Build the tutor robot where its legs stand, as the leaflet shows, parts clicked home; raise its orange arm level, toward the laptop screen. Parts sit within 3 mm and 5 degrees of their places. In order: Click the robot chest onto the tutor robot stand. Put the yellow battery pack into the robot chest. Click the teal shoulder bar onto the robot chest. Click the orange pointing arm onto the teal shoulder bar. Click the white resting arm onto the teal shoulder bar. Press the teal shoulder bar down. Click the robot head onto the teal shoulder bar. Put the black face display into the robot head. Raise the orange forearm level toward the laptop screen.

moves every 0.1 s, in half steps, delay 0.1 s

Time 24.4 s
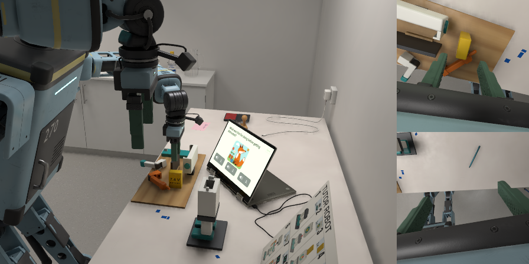C522 R477567410500600499498499400110e407514378 L482653559500600500488500401052e443580623

L500500500
hold
L500504500
L500522498
L498542498
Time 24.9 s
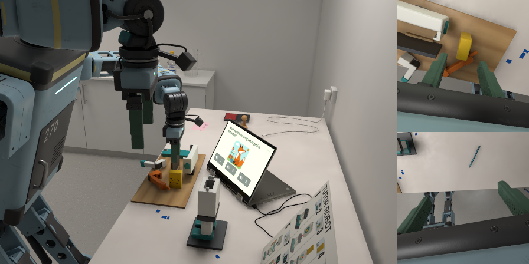C522 R477567410500600499498499400110e407514378 L483653560500600501487501401052e444580623

L498556498498500500500
L498562498
L498552498
L498536500
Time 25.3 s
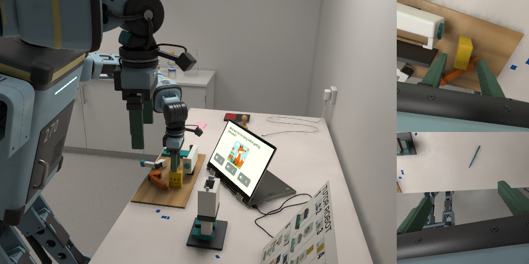C522 R477567410500600499498499400110e407514378 L482665559500600500487500401052e444585621

L500518500
L500506500500500500460
L500500500500500500460
L500500500500500500460
